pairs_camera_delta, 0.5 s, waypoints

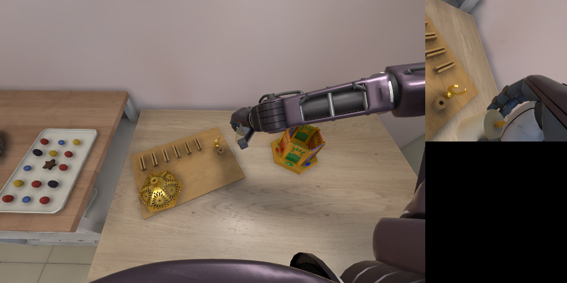R 91 -30 571, 15 48 86, -54 -69 48, 30, tips 13 17 104, 20 60 105, 5 59 105, -8 34 49, -18 34 44. Base. Head 0 56. Camera 631, 0 -56 -83

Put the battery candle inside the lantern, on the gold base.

position x=+119 y=-16 z=+2 rotation rx=+0.1 ry=+1.0 rz=+1.1 grip=-15 thumb thumb_x=+2 thumb_y=+18 thumb_z=-5 index index_x=-1 index_y=-9 index_z=-2 middle middle_x=+0 middle_y=-9 middle_z=-3 ring ring_x=-1 ring_y=+1 ring_z=-1 little little_x=+0 little_y=+1 little_z=-1 | base forward=+0 left=+0 turn_left=+0.0
